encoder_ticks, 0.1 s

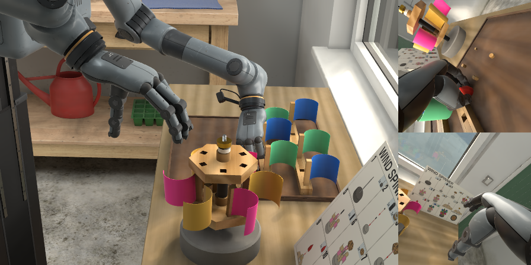R joints 53 124 -58 134 -108 30 -131, 466 -294 379, 22 1 -98, 97 6 22, 96, tips 17 -13 122, 29 106 123, 6 107 125, -18 107 121. L joints 2 36 -18 95 69 -59 -81, 494 243 27, 26 0 -97, -13 99 -3, 13, tips 16 -32 123, 25 -64 124, 6 -59 123, -13 -40 64. Torso joints 780. Base. Camera 828 -1047 812, -31 83 -47, 93 36 2
2647,3454,1383,3575,823,2384,553,96,17,-13,122,29,106,123,6,107,125,-18,107,121,2067,2459,1843,3126,2830,1379,1131,13,16,-32,123,25,-64,124,6,-59,123,-13,-40,64,780,0,0,2048

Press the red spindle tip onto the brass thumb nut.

2647,3454,1383,3575,823,2384,553,96,17,-13,122,29,106,124,6,107,125,-18,107,121,2067,2459,1842,3125,2829,1379,1131,0,19,-52,115,24,-50,120,6,-53,120,-13,-40,61,779,0,0,2048
